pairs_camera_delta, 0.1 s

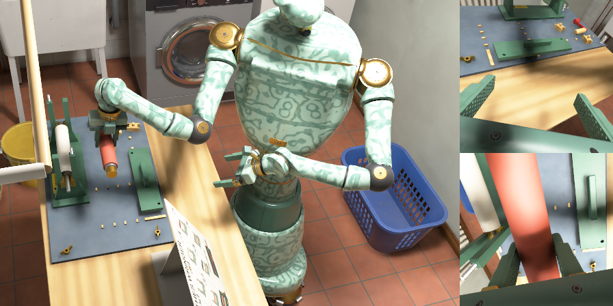R -391 -33 1800, -22 70 68, 94 -4 35, 43. L -21 58 1843, -85 14 50, 28 -68 68, 110. Base. Camera 1532, 9 -69 -71

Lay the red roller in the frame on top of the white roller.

R: position x=-29 y=-49 z=-6 rotation rx=-1.3 ry=-2.6 rz=+3.1 grip=-10 | L: position x=+0 y=+0 z=+0 | base forward=+0 left=+0 turn_left=+0.0
